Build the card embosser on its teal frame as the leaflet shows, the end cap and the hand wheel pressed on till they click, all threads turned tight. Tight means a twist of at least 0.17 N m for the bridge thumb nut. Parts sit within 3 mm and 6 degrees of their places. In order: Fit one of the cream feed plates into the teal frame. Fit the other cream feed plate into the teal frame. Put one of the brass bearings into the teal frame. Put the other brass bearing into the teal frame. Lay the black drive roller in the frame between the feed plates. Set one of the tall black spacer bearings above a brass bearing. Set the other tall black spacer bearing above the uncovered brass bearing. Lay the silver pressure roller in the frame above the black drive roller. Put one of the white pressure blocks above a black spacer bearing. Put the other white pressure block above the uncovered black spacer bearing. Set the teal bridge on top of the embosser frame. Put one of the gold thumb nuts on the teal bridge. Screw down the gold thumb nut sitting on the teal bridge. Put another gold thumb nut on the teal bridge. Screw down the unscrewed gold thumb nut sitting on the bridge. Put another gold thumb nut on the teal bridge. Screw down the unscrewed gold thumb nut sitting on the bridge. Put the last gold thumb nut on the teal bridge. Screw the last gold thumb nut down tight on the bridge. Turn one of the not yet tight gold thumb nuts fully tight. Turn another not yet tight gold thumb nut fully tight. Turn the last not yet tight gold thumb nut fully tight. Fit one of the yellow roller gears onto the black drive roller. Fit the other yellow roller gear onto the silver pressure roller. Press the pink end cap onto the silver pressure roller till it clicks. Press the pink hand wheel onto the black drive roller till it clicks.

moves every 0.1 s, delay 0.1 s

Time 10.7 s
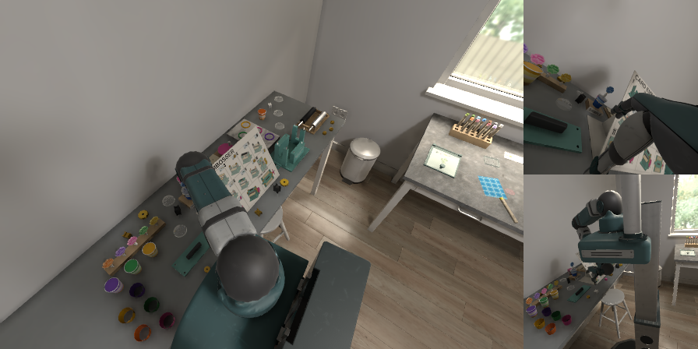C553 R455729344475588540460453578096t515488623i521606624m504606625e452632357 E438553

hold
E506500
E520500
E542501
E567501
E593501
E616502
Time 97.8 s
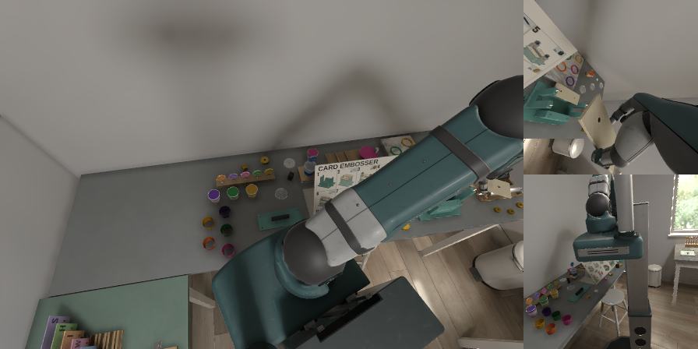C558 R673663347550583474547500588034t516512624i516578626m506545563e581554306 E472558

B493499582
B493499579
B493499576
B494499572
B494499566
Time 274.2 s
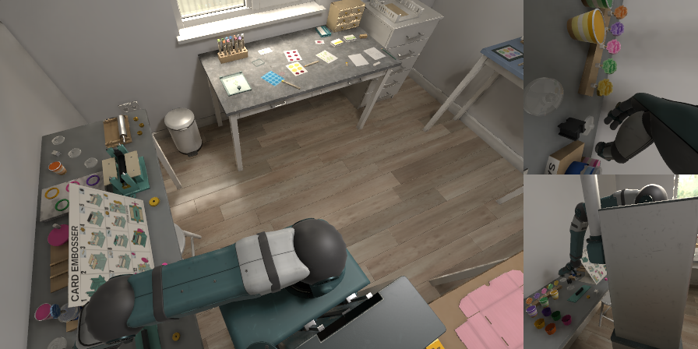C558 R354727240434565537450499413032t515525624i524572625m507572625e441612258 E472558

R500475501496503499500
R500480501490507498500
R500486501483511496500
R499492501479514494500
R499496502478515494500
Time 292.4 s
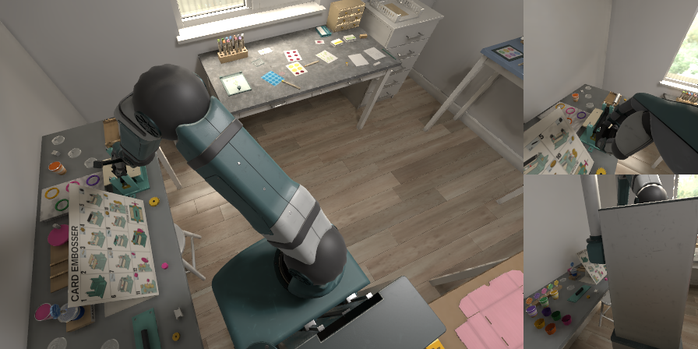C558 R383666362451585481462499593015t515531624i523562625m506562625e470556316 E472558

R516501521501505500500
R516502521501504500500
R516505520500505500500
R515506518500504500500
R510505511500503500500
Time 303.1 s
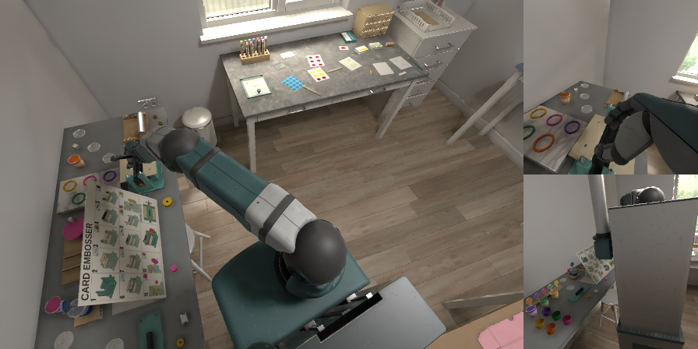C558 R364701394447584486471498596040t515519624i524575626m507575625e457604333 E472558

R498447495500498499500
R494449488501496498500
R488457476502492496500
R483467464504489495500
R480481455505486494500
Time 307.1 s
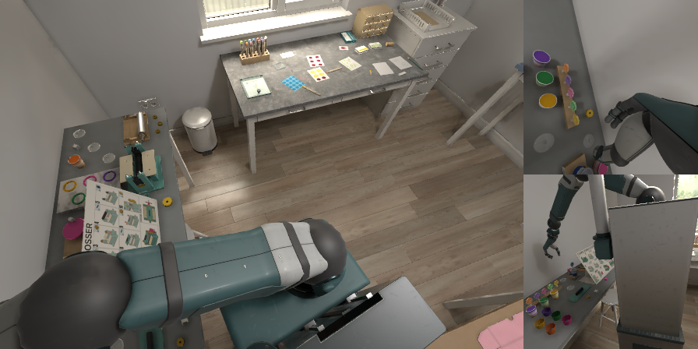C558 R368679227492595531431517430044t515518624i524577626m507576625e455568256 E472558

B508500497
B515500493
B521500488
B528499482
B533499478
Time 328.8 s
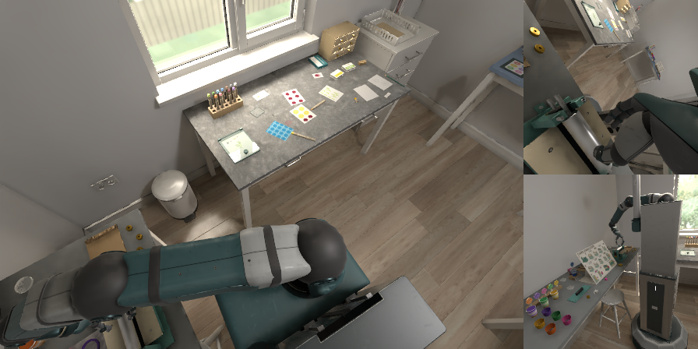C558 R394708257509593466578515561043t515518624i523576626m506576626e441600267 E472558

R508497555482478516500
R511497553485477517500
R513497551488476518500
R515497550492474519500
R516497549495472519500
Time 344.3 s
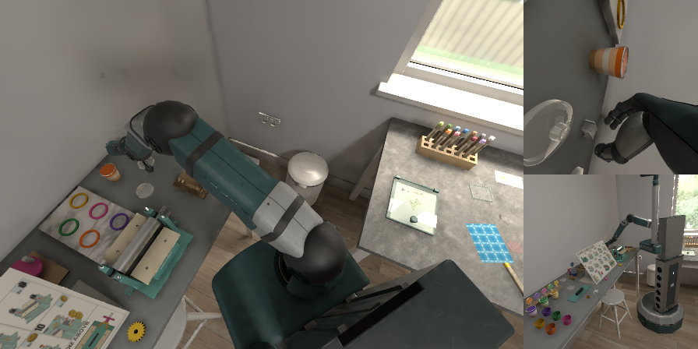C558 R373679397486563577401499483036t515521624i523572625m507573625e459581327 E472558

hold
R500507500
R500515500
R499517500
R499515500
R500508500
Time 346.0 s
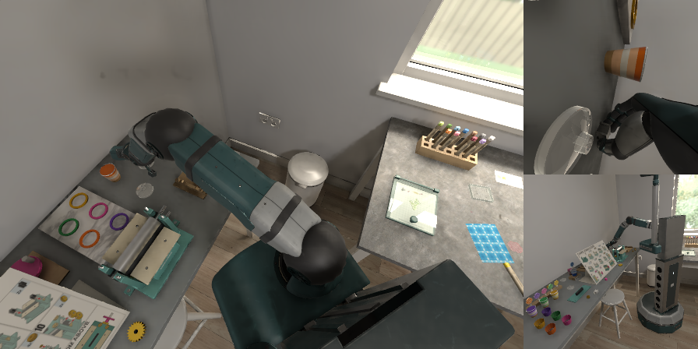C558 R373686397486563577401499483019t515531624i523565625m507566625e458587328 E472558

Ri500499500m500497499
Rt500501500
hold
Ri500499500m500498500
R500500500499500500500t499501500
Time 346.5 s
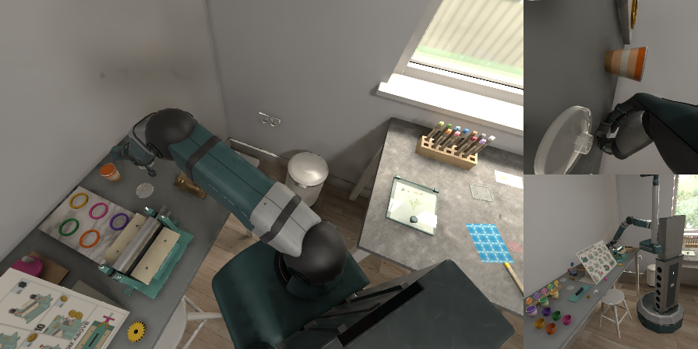C558 R373686397486563577401499483018t516532624i523565625m507565625e458587328 E472558

R500500501496502500500m500499500
R499499501493503500500t499500500i500501500
R499499501492504499500
R499500501492504499500
R500500501491505499500
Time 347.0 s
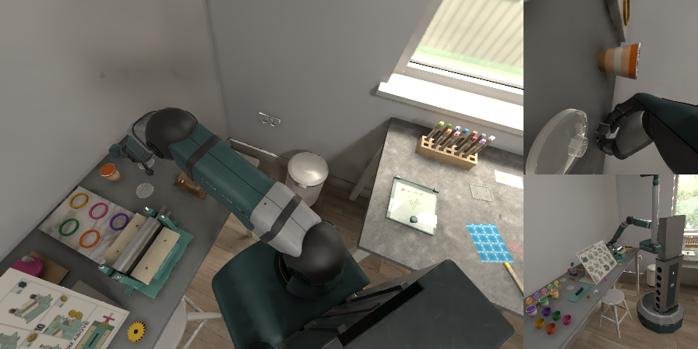C558 R372686397489569572401498487019t515530624i523565625m507565625e458586328 E472558

R500500501491505499500t501500500
R499499501492505499500m500500499
R499499502491506499500
R499499503486510500500
R499499503481515501500m500499500
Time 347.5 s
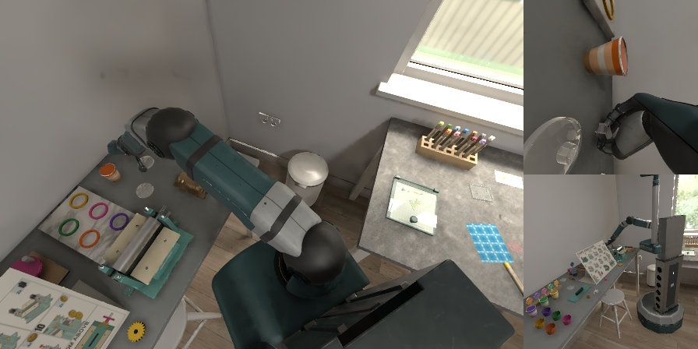C558 R372686398497580561400499497020t515530624i523566625m507565625e458587329 E472558

R499499503479518503500t500499500m500500501
R499498503479520504500
R499498504480522505500
R499498504481523506500
R501500504483523508500
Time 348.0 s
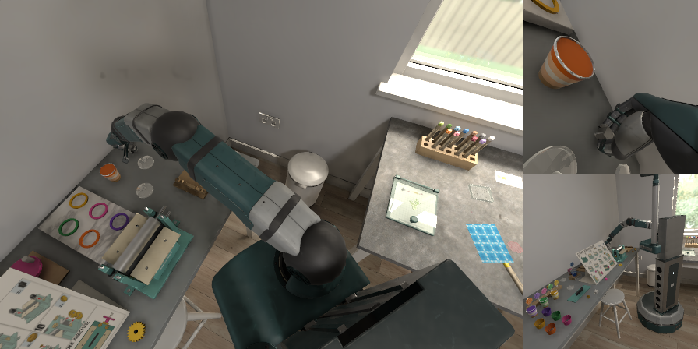C558 R372686398507596527405498531021t515529624i523566625m507565625e458592331 E472558

R502499503484524509500
R502500503485524510500
R502500503486524511500
R502500502487524513500
R503500502488524514500
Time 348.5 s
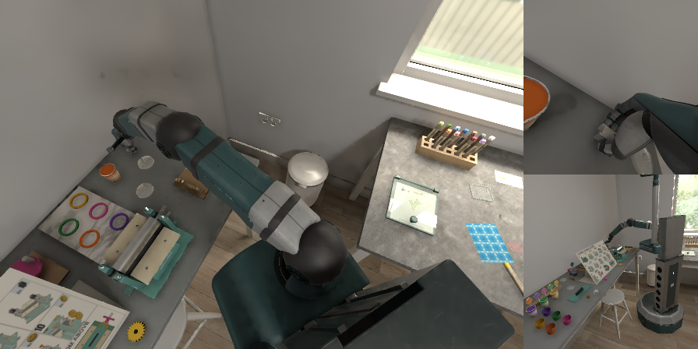C558 R372686398495600497427498569021t515529624i523566625m507565626e459593333 E472558

R504500502489523516500
R504501501490522517500
R504501500491520517500
R504501500493517516500
R503501500496512512500
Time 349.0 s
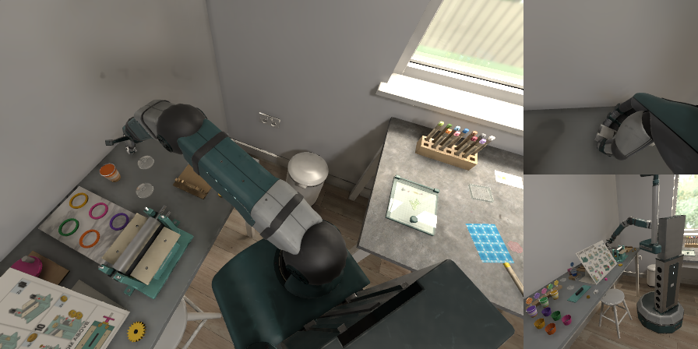C558 R373686398463592486462498592021t515529624i523566625m507565626e461589334 E472558

R502501500498507508500
R501501500499504505500
R500500500499503504500
R500500500499503504500
R501501500499504505500
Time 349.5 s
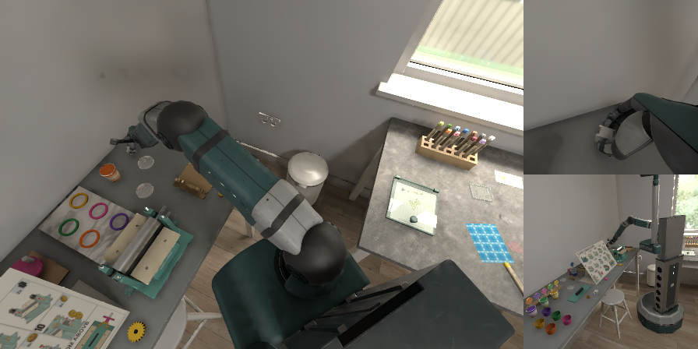C558 R373686399447584488476498597021t515529624i523566625m507565625e462587334 E472558

R501501499499504505500
R501500499498503505500
R501500500498503504500
R501501500499503504500
R500500500500501501500
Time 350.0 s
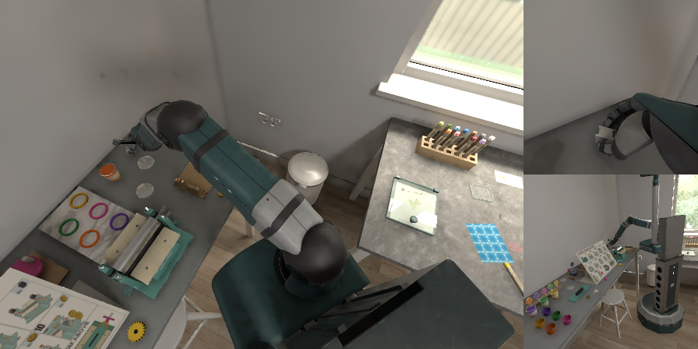C558 R373686399439579490482499598021t515529624i523566625m507565625e462587334 E472558

R500500500500498497500
R498500500502495493500
R498500500502493490500
R499500500502494492500
Rt500499500
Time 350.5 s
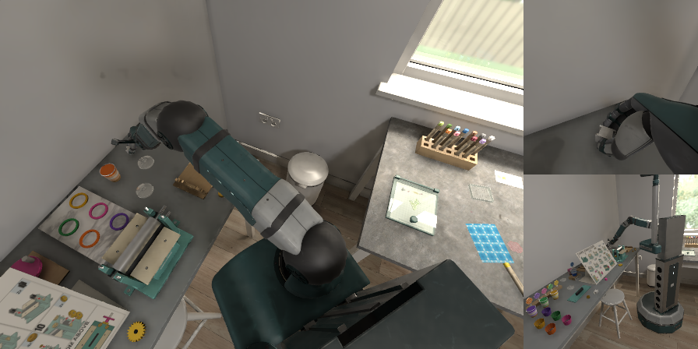C558 R373686399446583488477499597021t515529624i523566625m507565625e462587334 E472558

hold
hold
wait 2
R500500500t500505500i500496500m500495500
hold
Ri500496500m500495500
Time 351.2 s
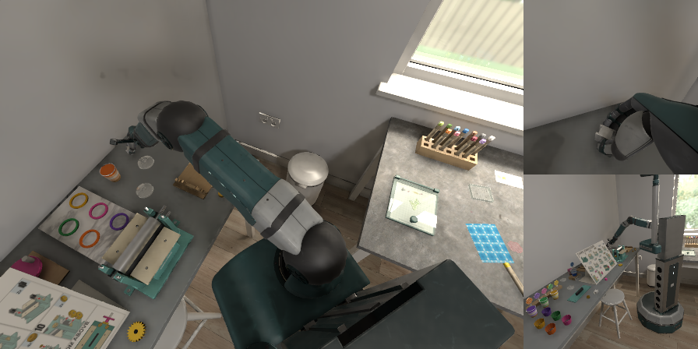C558 R373686398449585488474498597020t515529624i523565625m507564625e462587334 E472558

Rt500504499i500499500m499498499
Rt501510497i500497499m499496498
Rt501516495i499494498m499493497
Rm500492497
Rt501512496m500493497
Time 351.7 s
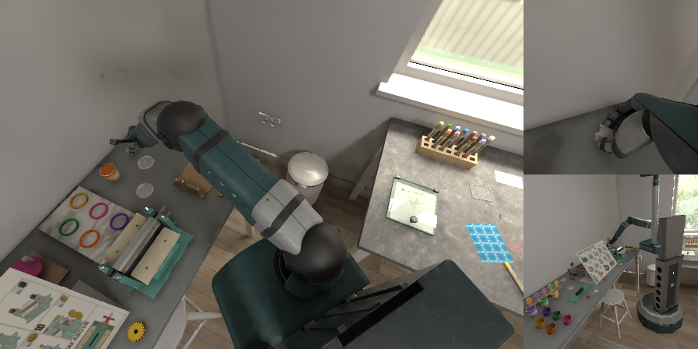C558 R373686398449585488474498597016t515532624i524563625m506562626e462587334 E472558

Rt501510497
hold
Rt501511497i500495499m499494498
R500496500
R500483500
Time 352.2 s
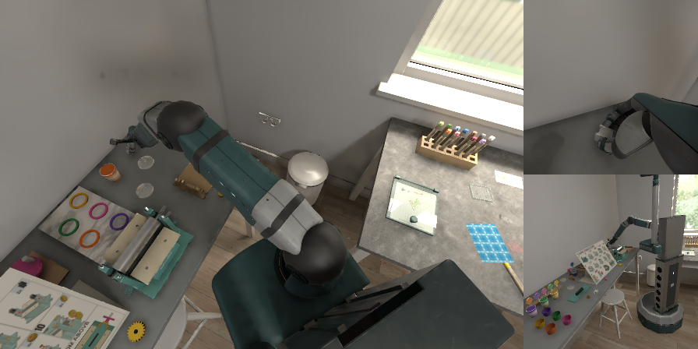C558 R373686398449585488474498597016t515531624i524563625m506562625e462587334 E472558

R500468500
R500456499
R499450497
R496448490500498500500
R492452480500497500500
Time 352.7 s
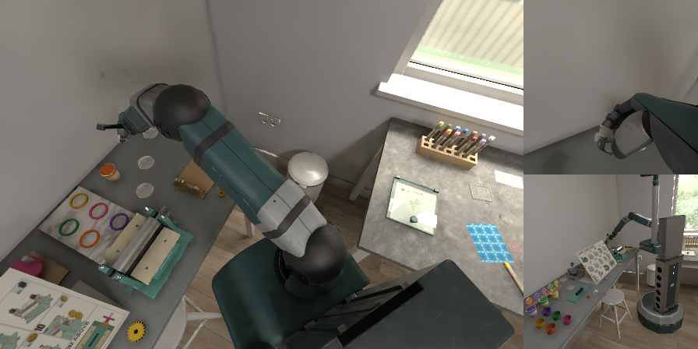C558 R373666398449585488474498597016t515531624i524563626m506562626e465575331 E472558

R489461468500495500500
R486472460500494500500
R484481453500493500500
R485488450500492500500
R486490447500492499500
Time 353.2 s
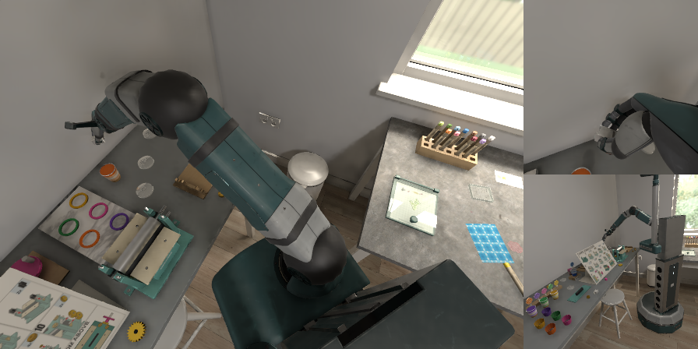C558 R366649376450585482463498593016t515531624i524563626m506562626e468560318 E472558

R488490447500492500500i499494498
R489490447500492500500
R491491446500492500500
R493491446499492500500m500494498
R494490446499492500500
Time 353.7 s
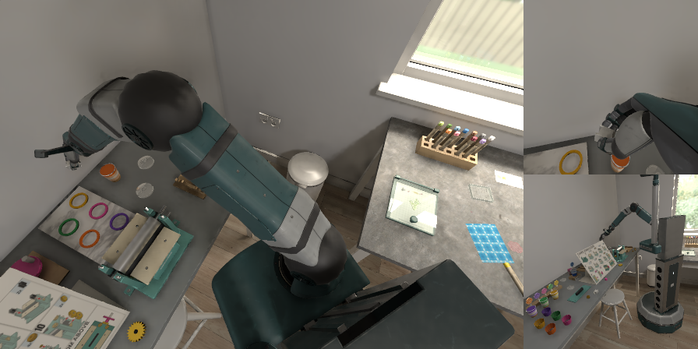C558 R361645351453585476451498587016t515531624i524562625m506562625e468554309 E472558

R496490447500492500500
R498491451500492500500
R499493462500494500500
R500495475500496500500
R500498488
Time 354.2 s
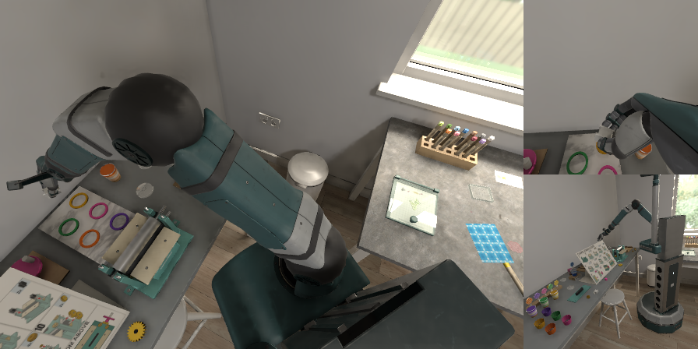C558 R360640328456585470440497580016t515531624i524562625m506562626e471548299 E472558

hold
hold
hold
B500500499
R500500500 B497500494
B493500486
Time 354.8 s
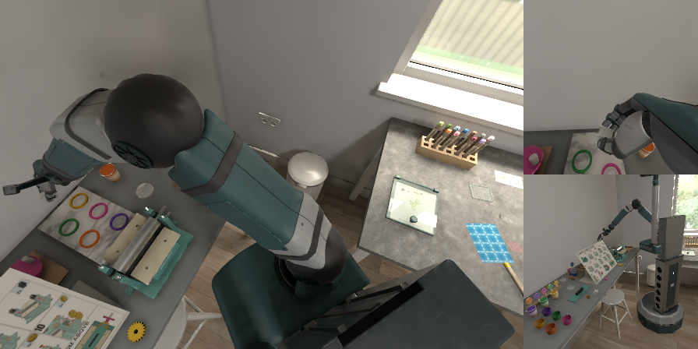C558 R360640325457585469439498580016t515531624i524562625m506562626e471547298 E472558

B489500476
R501499500 B485500467
B481501458
R501500501 B478501451
B475501444
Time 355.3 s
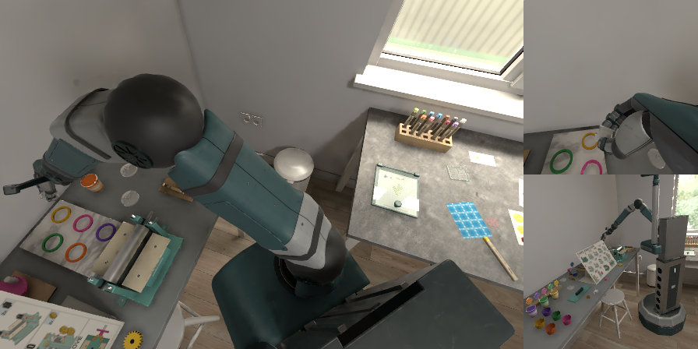C558 R360640326457585470439498580016t515531624i524562625m506562626e470547298 E472558

B471502438
B469502431
R501499501 B466502427
B465503424
B463503419
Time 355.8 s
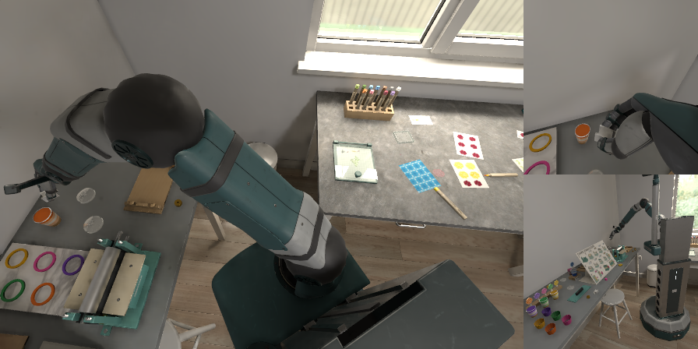C558 R360640326457585470440498580016t515531624i524562625m506562626e470547298 E472558

B462503418
B461503418
B462503417
B462503418
B463503420
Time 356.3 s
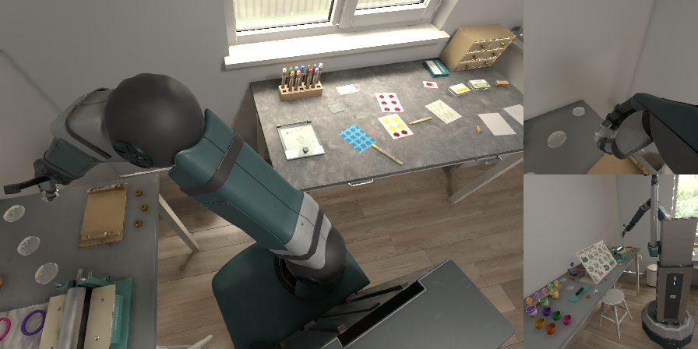C558 R360640326457585470440498580016t515531624i524562625m506562626e469547298 E472558

B464503423
B466503427
B468503432
B471502438
R500500500 B474502445
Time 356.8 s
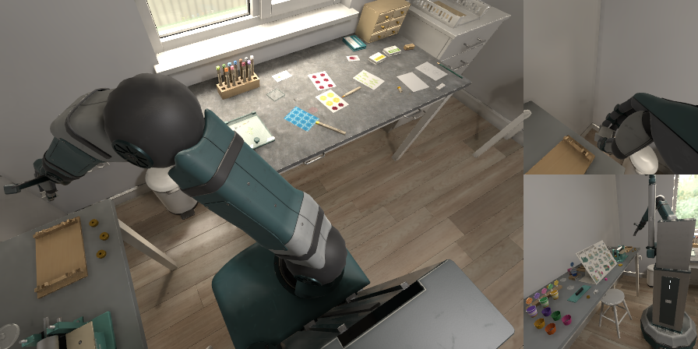C558 R360640326457585470440498580016t515531624i524562625m506562626e470547298 E472558

B477502451
B481502457
R500500500i498494498 B484501466
B488501475
B492501483
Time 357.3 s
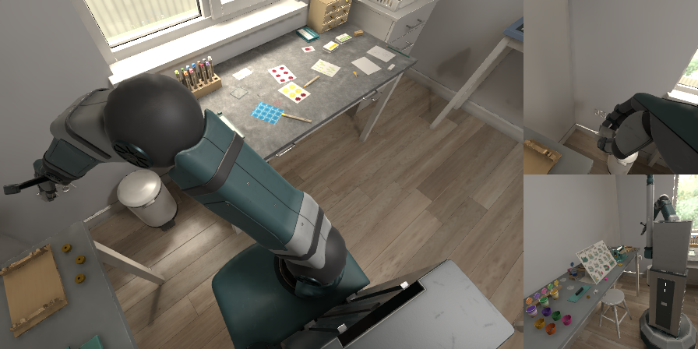C558 R360640326457585470440498580016t515531624i523562625m506562626e471547298 E472558

R499500499 B497501491
B496501497
B490501498
B480501499
B470501502
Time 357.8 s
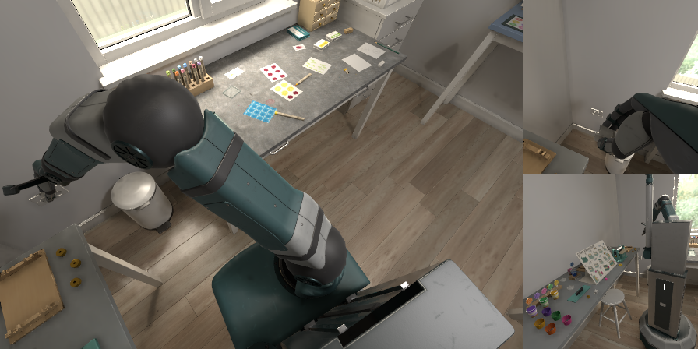C558 R360640325457585469439498580016t515531624i523563625m506562626e471547298 E472558

B461501505
B453500505
B446500505
B440500505
B436500504
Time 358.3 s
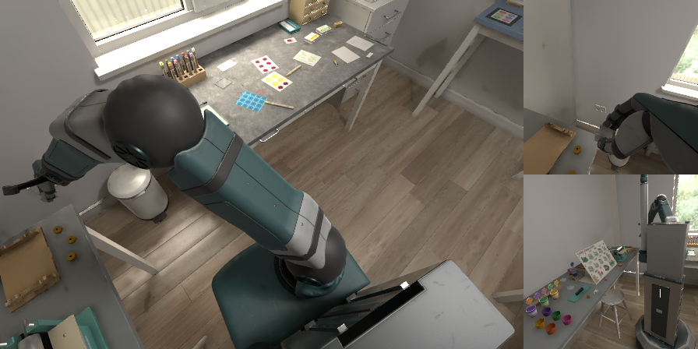C558 R360640325457585469439498580016t515531624i523563625m506562626e470547300 E472558

B433499504
B430499504
B428499502
B428499501
B430499501
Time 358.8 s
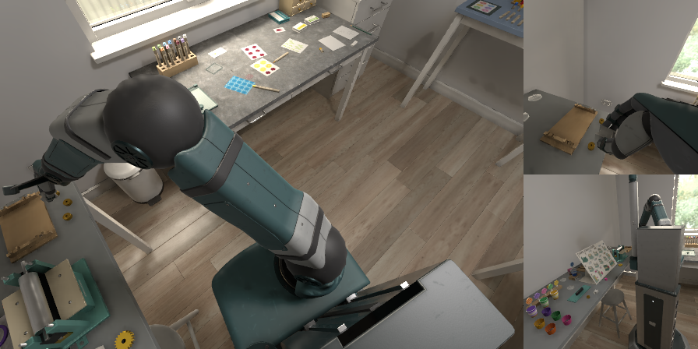C558 R360640325457585469439498580016t515531624i523563625m506562626e471547298 E472558

B434499500
Rt500511497 B438499499
B443499498
B450499498
B457499498
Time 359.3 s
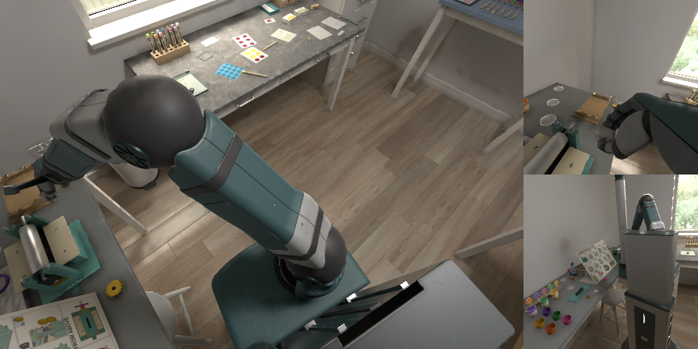C558 R360640325457585470439498580016t515531624i523562625m506562626e470547301 E472558

B465499498
B474499497
B484500497
B493499498
hold
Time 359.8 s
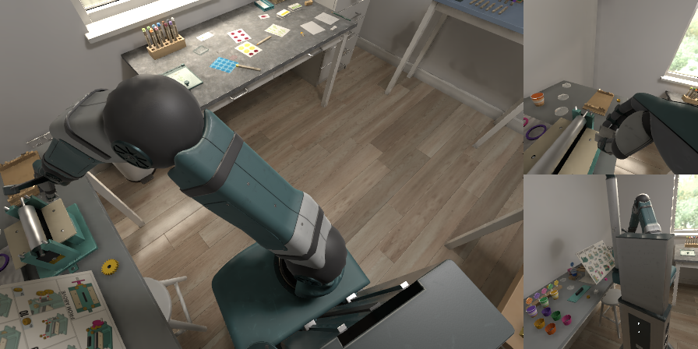C558 R360640326456585470439498580016t515531624i523562625m506562626e471547298 E472558

hold
hold
hold
B500500500
hold
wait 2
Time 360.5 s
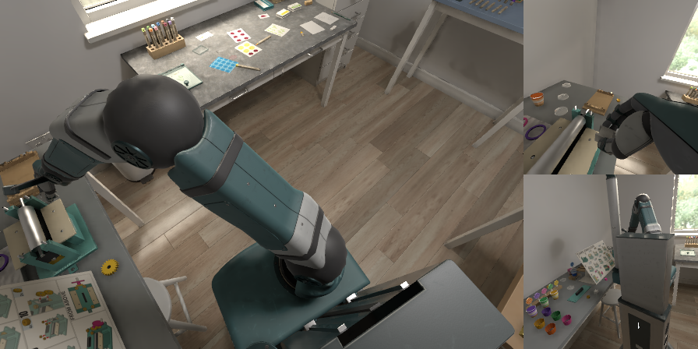C558 R360640325457585469439498580016t515531624i523562625m506562626e471547298 E472558

hold
hold
R501500501
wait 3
R493487500
R483477500500499500500
R467484501501498499500
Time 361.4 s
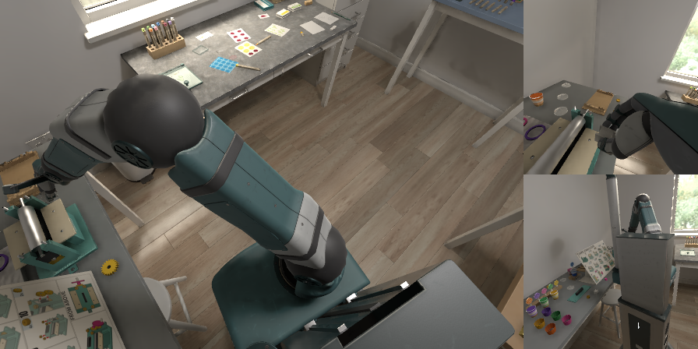C558 R358637326457585469439498579016t515531624i523562625m506562626e471547298 E472558

R453500501501497499500
R445509500501496499500i500495498m500493497
R447511499501496499500t501513496i500494498
R458520499t501515496i500493498m500492497
R471530500501498501500i499493498m499492496
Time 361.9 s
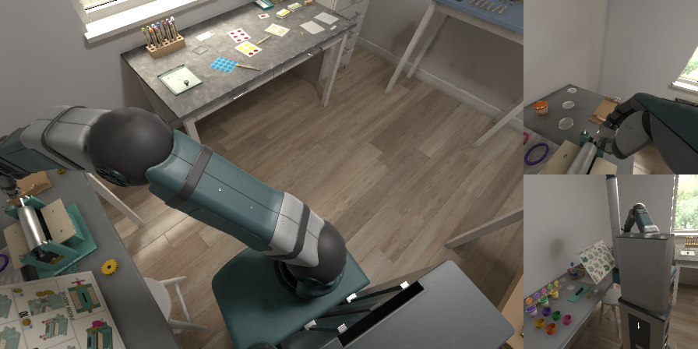C558 R336637326461586468435498576016t515531624i523562625m507562625e457562300 E472558

R485531500
R495525500500500501500
R500513500t501513496i499494498m500493497
Rt501511497i499495499m500494498
hold
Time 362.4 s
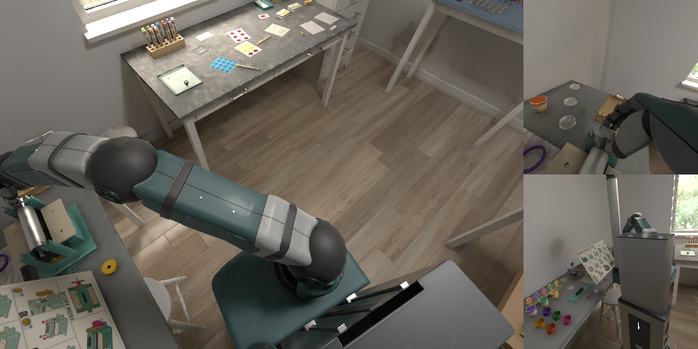C558 R328650325461586468434498575016t515531624i523562625m506562625e450575301 E472558

hold
hold
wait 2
R500502500
R500503500
R500505500
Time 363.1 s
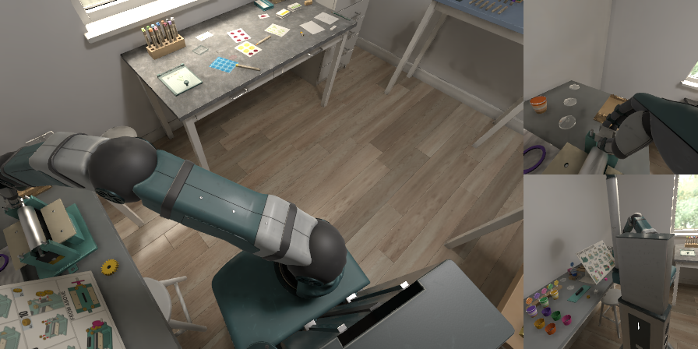C558 R328650326461586468434497575016t515531624i523562625m507562625e450575301 E472558

R500505500
hold
R500501500
hold
hold
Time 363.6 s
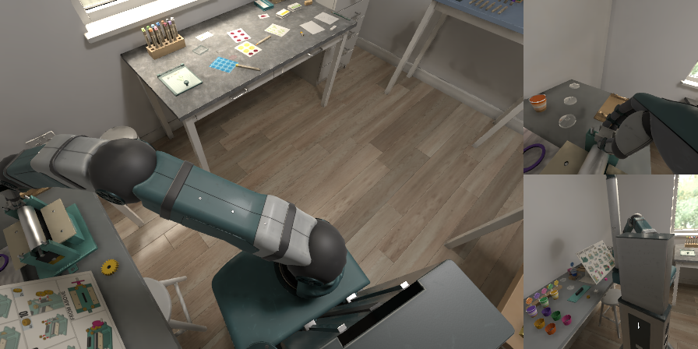C558 R328652325461586468434497575016t515531624i523562625m507562625e449576301 E472558

hold
R500502500
R500504500
hold
R501501500
hold
